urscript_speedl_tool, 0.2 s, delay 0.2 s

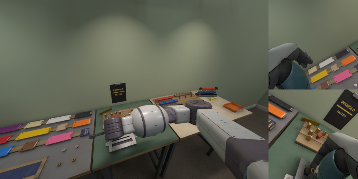R -136 555 379, -2 100 3, -17 -3 98, 3, tips 21 42 153, 24 76 155, 9 55 86. L -508 119 181, 0 100 0, 35 0 -94, 119, tips 22 14 152, 30 -130 154, 6 -130 154. Camera 596, 0 48 88, 100 0 0

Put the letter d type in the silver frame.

speedl(in_tool([0.000, 0.000, 0.000, 0.00, 0.00, 0.00]), a=5) # right
rq_move(242) # right
set_thumb([0.001, -0.011, -0.001]) # right
set_index([-0.001, 0.005, 0.002]) # right
set_middle([0.000, 0.000, 0.000]) # right
speedl(in_tool([0.000, 0.000, 0.000, 0.00, 0.00, 0.00]), a=5) # left
rq_move(0) # left
set_thumb([0.000, 0.000, 0.000]) # left
set_index([0.000, 0.000, 0.000]) # left
set_middle([0.000, 0.000, 0.000]) # left
